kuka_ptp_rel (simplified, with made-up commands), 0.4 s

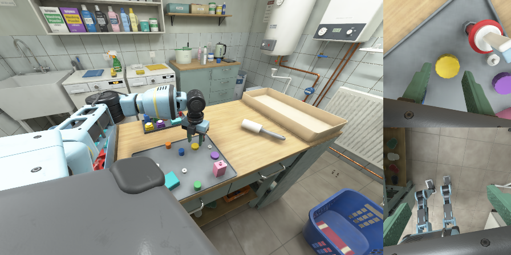R joints 142 41 -71 109 -58 115 -102, 388 -191 343, 0 0 -100, 0 -100 0, 110. L joints 104 66 -78 105 84 -90 59, 485 372 46, 1 -1 -100, 35 -94 1, 45. Torso joints 394. Base. Head 47 38. Camera 177 63 471, 53 58 -62, 73 -68 0

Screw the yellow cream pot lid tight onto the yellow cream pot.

L: PTP_REL {A1 -0.28, A2 -0.03, A3 -0.09, A4 -0.01, A5 -0.23, A6 0.28, A7 0.07}
L: GRIP(53.1)
